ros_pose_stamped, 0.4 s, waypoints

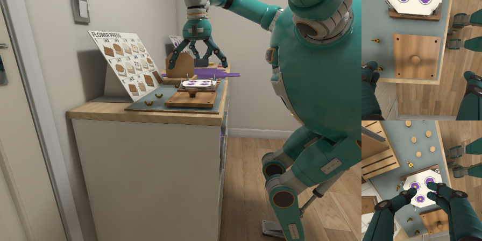R 442 -91 952, -1 0 -100, -96 28 1, 20, tips 0 -19 145, 12 18 146, -12 18 147. L 418 178 933, 0 -9 -100, -100 -1 0, 126, tips 0 91 135, 12 -90 136, -12 -90 136. Base. Camera 295 923 1016, 23 -91 -34, -97 -23 -4
right_pose: {position: {x: 0.4425, y: -0.0907, z: 0.9520}, orientation: {x: 0.602, y: -0.799, z: -0.003, w: 0.005}}
right_gripper: {position: 0.0197}
right_thumb: {thumb_x: 0.0000, thumb_y: -0.0187, thumb_z: 0.1448}
right_index: {index_x: 0.0115, index_y: 0.0183, index_z: 0.1462}
right_middle: {middle_x: -0.0115, middle_y: 0.0178, middle_z: 0.1465}
left_pose: {position: {x: 0.4177, y: 0.1778, z: 0.9331}, orientation: {x: 0.711, y: -0.702, z: 0.031, w: 0.034}}
left_gripper: {position: 0.1261}
left_thumb: {thumb_x: 0.0000, thumb_y: 0.0908, thumb_z: 0.1351}
left_index: {index_x: 0.0115, index_y: -0.0901, index_z: 0.1363}
left_middle: {middle_x: -0.0115, middle_y: -0.0904, middle_z: 0.1361}
base: {forward: 0.0000, left: 0.0000, turn_left: 0.000}

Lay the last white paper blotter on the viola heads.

right_pose: {position: {x: 0.4983, y: -0.1550, z: 0.9916}, orientation: {x: 0.363, y: -0.932, z: 0.002, w: -0.001}}
right_gripper: {position: 0.0140}
right_thumb: {thumb_x: 0.0000, thumb_y: -0.0166, thumb_z: 0.1450}
right_index: {index_x: 0.0115, index_y: 0.0151, index_z: 0.1464}
right_middle: {middle_x: -0.0115, middle_y: 0.0141, middle_z: 0.1468}
left_pose: {position: {x: 0.4181, y: 0.1778, z: 0.9329}, orientation: {x: 0.711, y: -0.702, z: 0.031, w: 0.034}}
left_thumb: {thumb_x: 0.0000, thumb_y: 0.0909, thumb_z: 0.1350}
left_index: {index_x: 0.0115, index_y: -0.0901, index_z: 0.1364}
left_middle: {middle_x: -0.0115, middle_y: -0.0908, middle_z: 0.1354}
base: {forward: -0.0001, left: -0.0001, turn_left: 0.000}
